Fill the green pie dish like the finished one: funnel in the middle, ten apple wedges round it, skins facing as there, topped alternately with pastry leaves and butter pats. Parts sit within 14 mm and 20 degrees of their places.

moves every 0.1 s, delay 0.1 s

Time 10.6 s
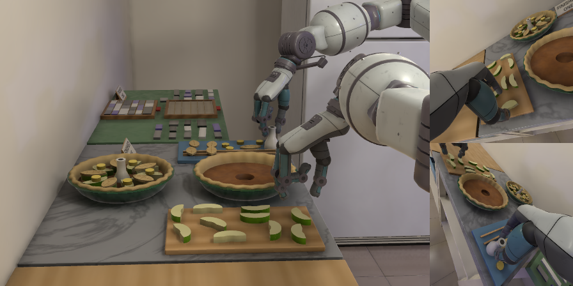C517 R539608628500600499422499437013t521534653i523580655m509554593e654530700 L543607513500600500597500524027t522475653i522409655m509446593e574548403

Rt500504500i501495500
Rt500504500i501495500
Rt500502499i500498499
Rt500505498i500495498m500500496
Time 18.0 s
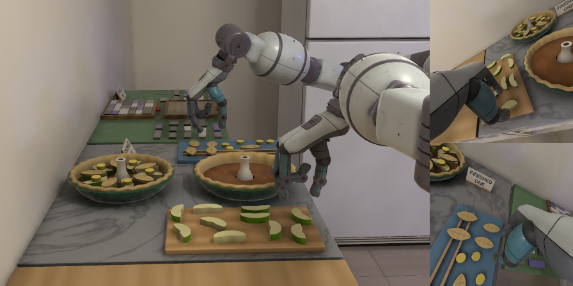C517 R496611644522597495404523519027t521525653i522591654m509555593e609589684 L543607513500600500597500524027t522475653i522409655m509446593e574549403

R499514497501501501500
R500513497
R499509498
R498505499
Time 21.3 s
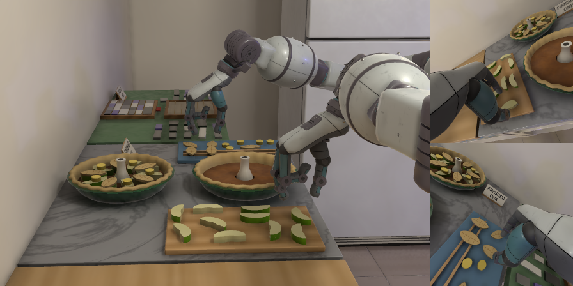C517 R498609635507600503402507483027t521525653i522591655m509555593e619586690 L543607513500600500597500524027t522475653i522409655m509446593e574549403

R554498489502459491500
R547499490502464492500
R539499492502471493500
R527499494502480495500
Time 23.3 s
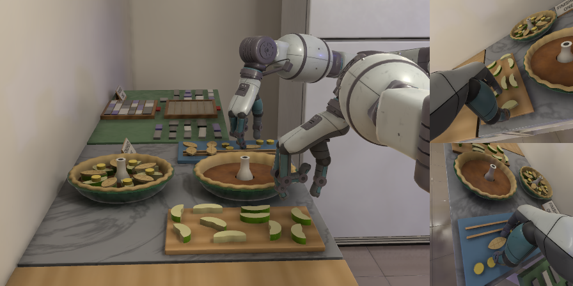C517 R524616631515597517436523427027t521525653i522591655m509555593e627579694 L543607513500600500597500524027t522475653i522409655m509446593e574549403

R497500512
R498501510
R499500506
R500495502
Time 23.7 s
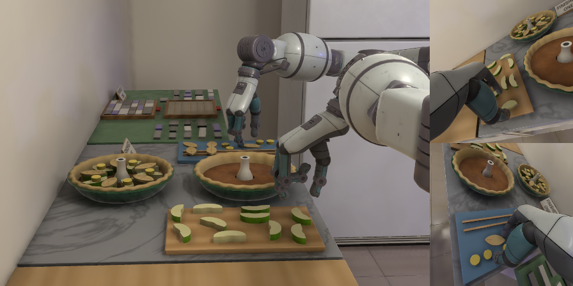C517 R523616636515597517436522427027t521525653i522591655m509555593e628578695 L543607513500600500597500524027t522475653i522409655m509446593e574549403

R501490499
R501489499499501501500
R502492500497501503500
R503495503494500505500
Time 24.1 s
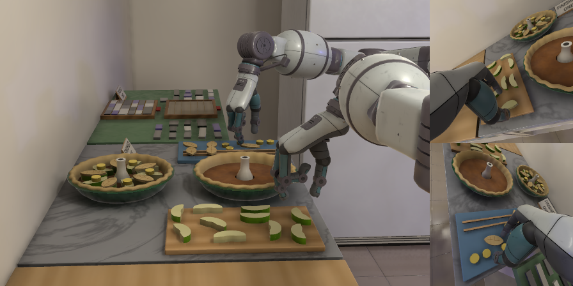C517 R523613636514598516435521427027t521525653i522591655m509555593e629576696 L543607513500600500597500524027t522475653i522409655m509446593e574549403

R505496504492500507500
R505496504491500507500
R505495503491500508500
R503495502492500506500
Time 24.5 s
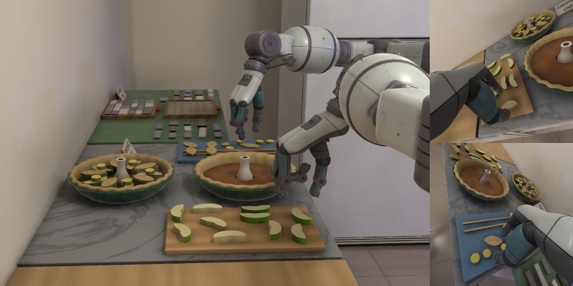C517 R524611637505600506434508425027t521525653i522591655m509555593e640565700 L543607513500600500597500524027t522475653i522409655m509446593e574549403

R502496502495500504500
R500498501497500502500
R500499501
hold
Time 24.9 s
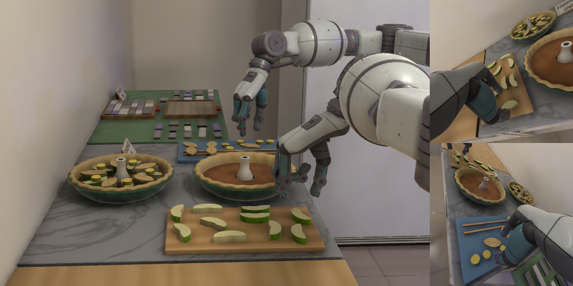C517 R525610637500600500434500425027t521525653i522591655m509555593e643558701 L543607513500600500597500524027t522475653i522409655m509446593e574549403

hold
hold
R502493504500502500500 L499508501
R504484510500505500500 L499517501
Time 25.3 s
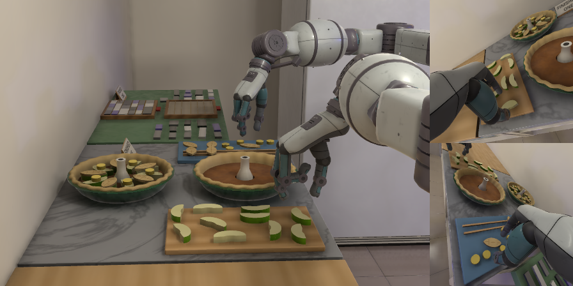C517 R525609637500600499434500425027t521525653i522591655m509555593e644556701 L543607513500600500597500524027t522475653i522409655m509446593e574549403

R508475520501509500500 L498523502499499500500e495511506
R512472527501512500500e527432498 L498523503e494510508
R514471532500514500500 L498519504
R513472531500514500500 L499513503500499500500
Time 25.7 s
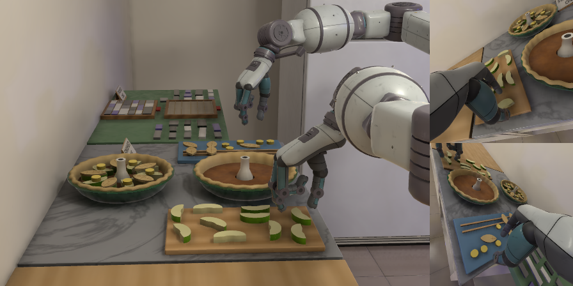C517 R528601644500600501426500433027t521525653i522591655m509555593e650539701 L542615514500600499597500525027t522475653i522409655m509446593e572552405

R510475524500511500500 L499507501
R506479515500507500500 L499505500
R503488508500504500500 L499505500
L500506500
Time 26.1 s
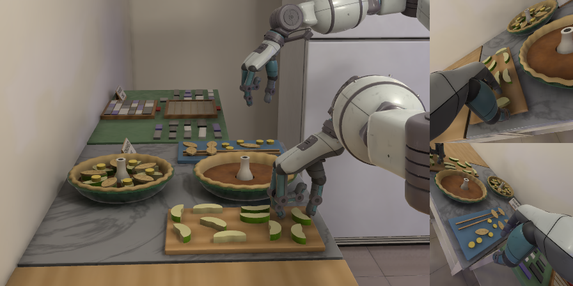C517 R532590654499600500416500446027t521525653i522591655m509555593e661520698 L541618514500600499597501526027t522475653i522410654m509446593e572555406

L500506500
Li500498500
hold
hold
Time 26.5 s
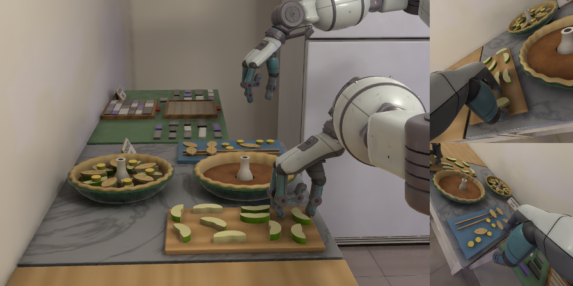C517 R533590655500600500416500446027t521525653i522591655m509555593e661520698 L541619514499600499597502526027t522475653i522410654m509446593e572555406

hold
Li500497501
hold
R498501500 Li499497502
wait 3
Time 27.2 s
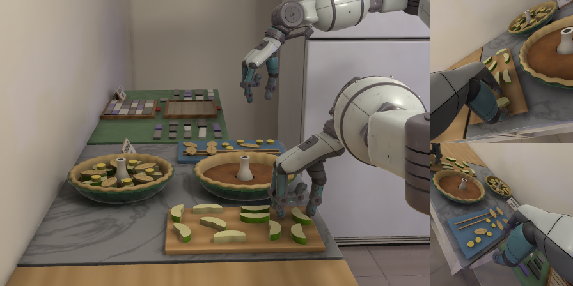C517 R532590655500600500416500446027t521525653i522591655m509555593e661520698 L541618514498600499597502526027t522475653i522410655m509446593e571555406

Li500496500
hold
L499505499i499495500
L499501499
L499500500
L499500500
L500500500
hold
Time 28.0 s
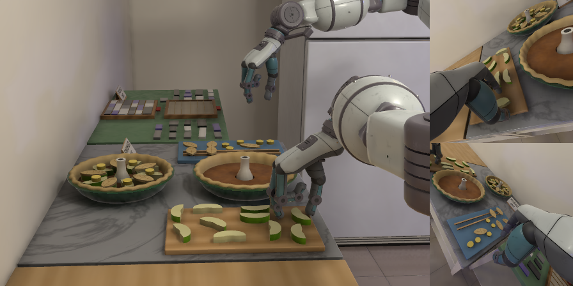C517 R532590655500600500416500446027t521525653i522591655m509555593e661520698 L541618514500600499597500526029t522475653i521407655m509446593e572555406

Li500499500
Lt500498500i501503500
L501500501t500495500i501507500
L502500502
Lt500496500i501507500
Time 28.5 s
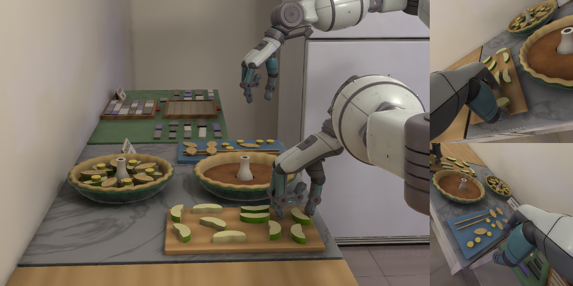C517 R532590655500600500416500446027t521525653i522591655m509555593e661520698 L542618515500600499597500526022t522471653i522412655m509446593e571555406

L501500501t500496500i501507500
Li501507500
Lt499496500i500507500
Lt499496500i500507500
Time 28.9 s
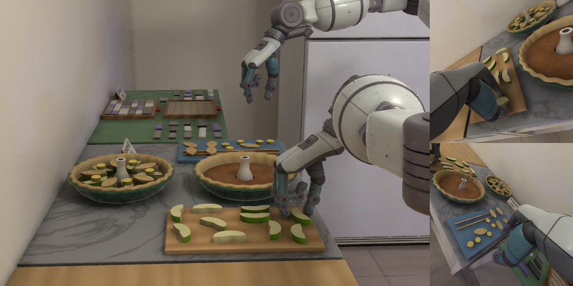C517 R532590655500600500416500446027t521525653i522591655m509555593e661520698 L542618515500600499597500526014t522467653i523420655m509446593e571555407

Lt500496500i501507500
Lt500496500i501507500
Lt500495500i501507500
Lt500498500i500504499m500500499
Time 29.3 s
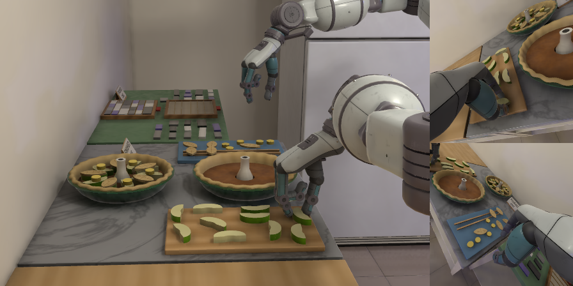C517 R532590655500600500416500446027t521525653i522591655m509555593e661520698 L542618515500600499597500526008t521464654i524426656m509446593e571555407

Lt501495498i501507497m500500497
Lt501494498m500501496
L500500500t500492498i501507498m500500496
L500496500t500494499i501505499m500500496
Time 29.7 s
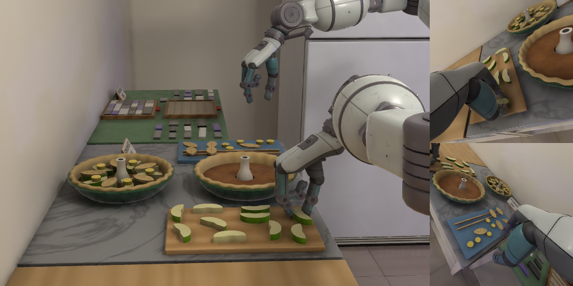C517 R532590655500600500416500446027t521525653i522591655m509555593e661520698 L542618515500600499597500526007t521464653i524427655m509446589e571555407

L500491501m500500496
L499487505500502500500i501506499m500500497e498489502
L498485511500505500500
L496484522500509500500
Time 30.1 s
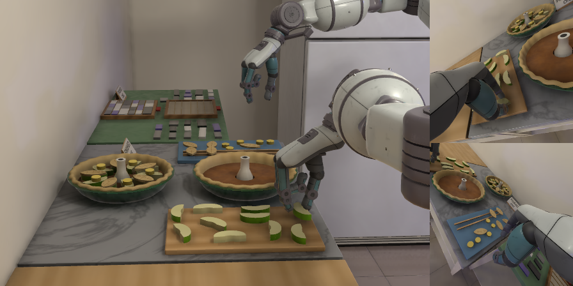C517 R532590655500600500416500446027t521525653i522591655m509555593e661520698 L542614517500600499597500523007t521463653i524427656m509446585e570552408

L494484533500513500500
L491485546500517500500e482489528
L490486555500521500500e480489534
L489490561501523500500e480493537
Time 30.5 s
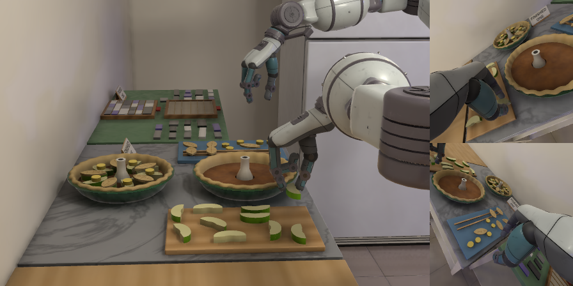C517 R532590655500600500416500446027t521525653i522591655m509555593e661520698 L539608534500600499600500501007t521464653i524427656m509446585e564548418

L488493562501524500500e482497535
L488497562501525500500t501493499i501507498e483500537
L488499563502525500500m500500499e484503537
L489503562502524500500t501492498i501508497m500499498e485506537
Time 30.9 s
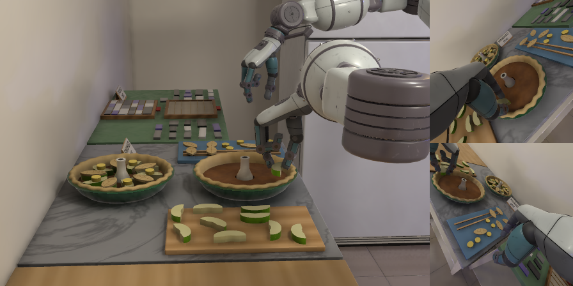C517 R532590655500600500416500446027t521525653i522591655m509555593e660520698 L535606555500600498596499471007t521463653i524427656m509446585e558546430

L489502559502523500500m500499497e487507538
L490503551501520500500i501508498e490506532
L492504541501516500500m500500498e492506528
L494504528502511501500e495505519
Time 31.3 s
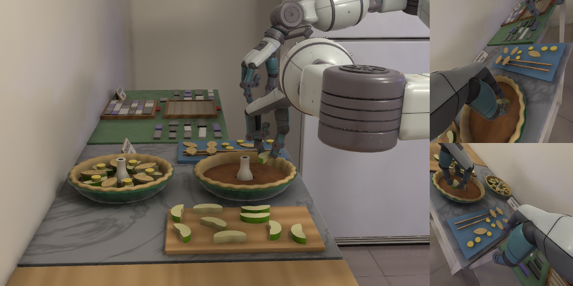C517 R532590655500600500416500446027t521525653i522591655m509555593e660520698 L531607578501600498583498444007t521463653i524427656m509445582e553548446

L497504517502507501500
L498502508
L500501502501502500500t501494499i501506498
Lt501495499m500500502
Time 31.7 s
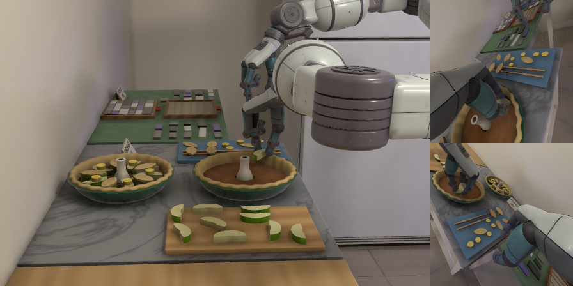C517 R532590655500600500416500446027t521525653i522591655m509555593e661520698 L530608584500600499578500437007t521463653i524427656m509445581e551549451

Lm500501503
hold
L499502498500498500500m500500502
L497505495500497500500
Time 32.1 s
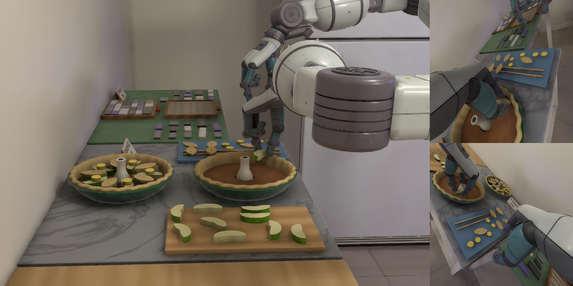C517 R532590655500600500416500446027t521525653i522591655m509555593e661520698 L530608584500600500578500437007t522464653i524427656m509446584e551550451

L496511493500496500500
L496516494
L498517497500498500500
L499513499
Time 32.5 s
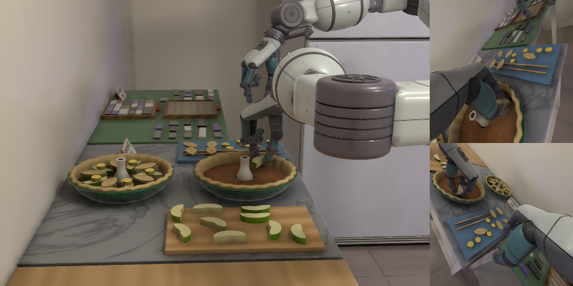C517 R532590655500600500416500446027t521525653i522591655m509555593e661520698 L528613582500600500580500441007t522464653i524427656m509445585e551553450

L500507500
hold
hold
L500500500t501496499i501504499
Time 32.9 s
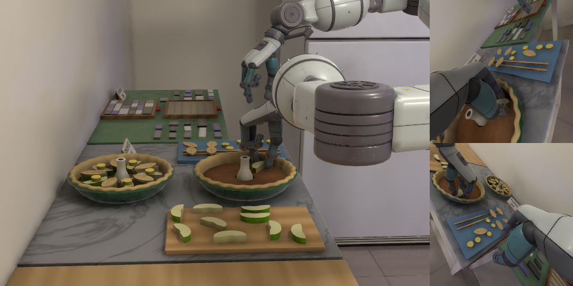C517 R532590655500600500416500446027t521525653i522591655m509555593e661520698 L528615582500600500581500441007t522464653i524427656m509445585e551555450

L500499500t500499500i500501500
Lt500501500i500499500
hold
Lt500501500i500499500
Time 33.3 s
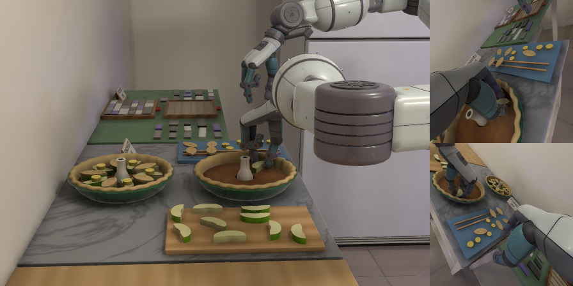C517 R532590655500600500416500446027t521525653i522591655m509555593e661520698 L528615582500600500581500441009t521465654i524426656m509445585e551554450

Lt500501500
Lt500503500i499497500
L500499500t500506500i499493499m500500502
L498495496500502500500t500507500i499489499m500501504
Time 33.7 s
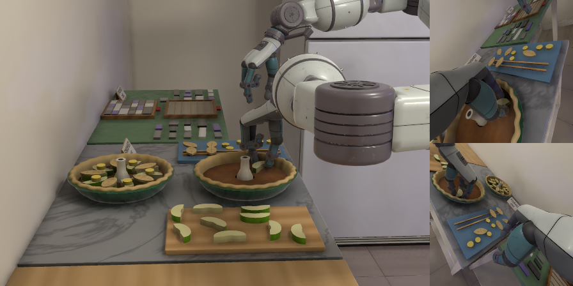C517 R532590655500600500416500446027t521525653i522591655m509555593e661520698 L528615582500600500581500441014t521468654i523423655m509445585e551554450

L495489490500504500500t500504500m500502505e503491488
L489480480501508500500t500501500i499495500m500501504e507486476
L485473471501512500500t500498500m500500503e511484465
L479472459500517499500
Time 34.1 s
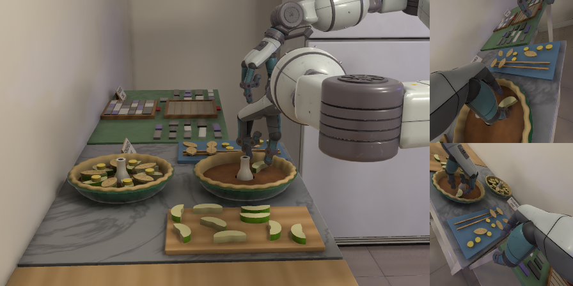C517 R532590655500600500416500446027t521525653i522591655m509555593e661520698 L525608575499600500574501433021t521471654i522414655m509447591e554550441

L475476451500521499500t500498500m500499502
L472484446500523499500i500501500
L471493444501523499500e521507456
L472503444500523499500
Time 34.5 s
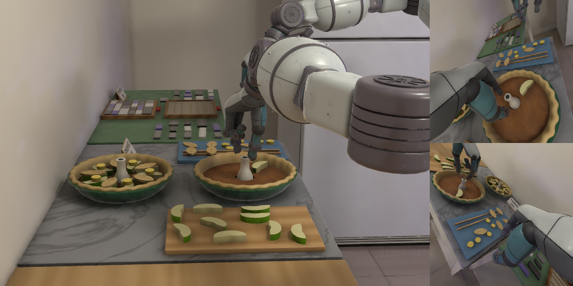C517 R532590655500600500416500446027t521525653i522591655m509555593e661520698 L514601555500600500551500414019t521470654i522415655m509446593e561549423

L471508444500523500500
L472514446500523500500
L473515448500522499500
L477517455500519499500e506519492
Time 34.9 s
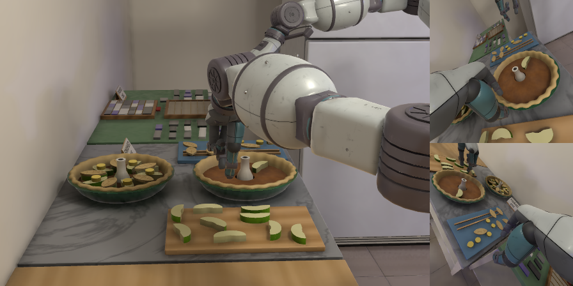C517 R532590655500600500416500446027t521525653i522591655m509555593e661520698 L504604536499600500525501403019t521470654i522415655m509446593e566556414

L482517463500516500500e504514495
L487515475499511500500
L492512485499507500500
L496507494
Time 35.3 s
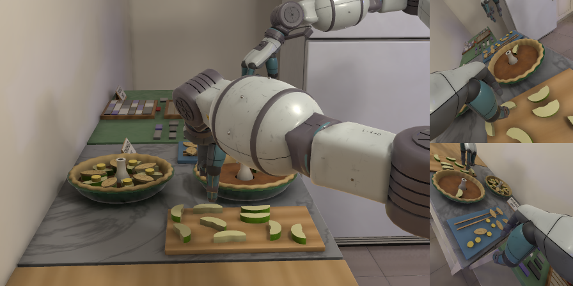C517 R532590655500600500416500446027t521525653i522591655m509555593e661520698 L497610522500600501506501400019t521470654i522415655m509446593e569563411

hold
hold
hold
L502504501499501500500
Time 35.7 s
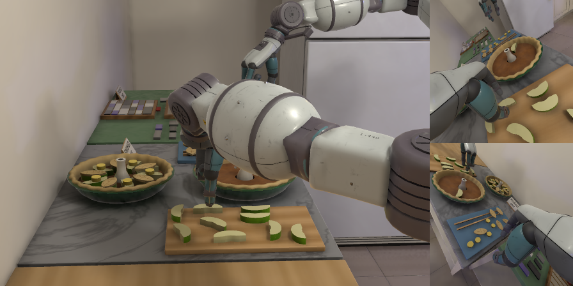C517 R532590655500600500416500446027t521525653i522591655m509555593e661520698 L497611521500600500504500400019t521470654i522415655m509446593e569564411

L503509503
L504513504
L503514503500501500500
L502512501
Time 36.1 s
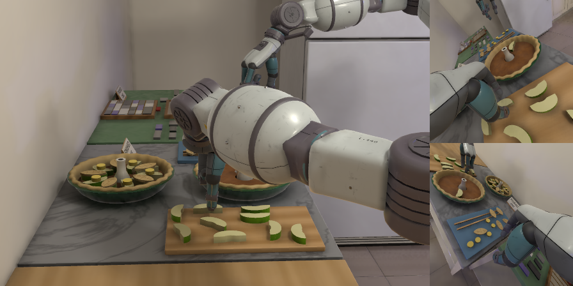C517 R532590655500600500416500446027t521525653i522591655m509555593e661520698 L498616522500600500503500400019t521470654i522415655m509446593e569566412

L501509500
L500505500
hold
hold
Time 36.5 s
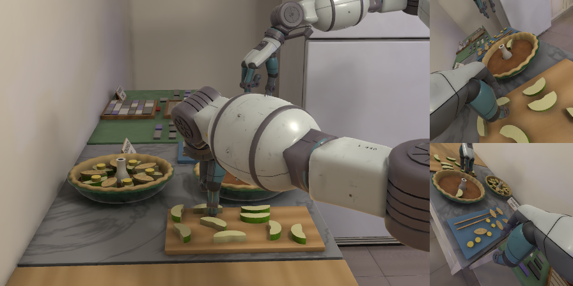C517 R532590655500600500416500446027t521525653i522591655m509555593e661520698 L498618522500600500502500400019t521470654i522415655m509446593e569567412

L500499500t500497500i500502500
Lt500494500i501506500
Lt500494500
Lt500495500i501506500
Lt500495500i501505500
